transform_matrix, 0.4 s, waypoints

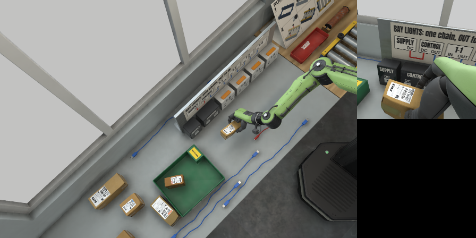R 376 -621 152, 46 -15 -87, -12 -99 11, 27, tips 15 15 124, 14 70 125, 6 45 63, -11 43 56. Base. Camera 749 -317 1621, -14 -34 -93, -70 70 -15
matrix: 0.879 -0.124 0.460 0.376 -0.060 -0.987 -0.152 -0.621 0.473 0.106 -0.875 0.152; gripper: 0.027; thumb: 0.015 0.015 0.124; index: 0.014 0.070 0.125; middle: 0.006 0.045 0.063; ring: -0.011 0.043 0.056
base: 0.000 0.000 0.000

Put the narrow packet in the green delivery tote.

matrix: 0.879 -0.125 0.459 0.377 -0.060 -0.986 -0.154 -0.621 0.472 0.108 -0.875 0.152; gripper: 0.012; thumb: 0.017 0.043 0.118; index: 0.018 0.045 0.117
base: 0.113 0.002 0.044
